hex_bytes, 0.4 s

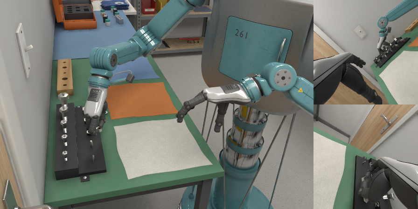R -160 561 728, 0 100 0, -27 0 -96, 4, tips 18 33 106, 19 60 108, 7 44 65. L 128 447 632, -41 91 -6, 90 42 15, 96, tips 15 12 123, 21 -106 124, 4 -106 125. Base. Camera 1430, 2 53 85, 100 -4 0

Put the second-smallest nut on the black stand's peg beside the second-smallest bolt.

79293D8698098047DDFEC800800800800800800800800800800800800800800800000800800800800800800800800800800800800
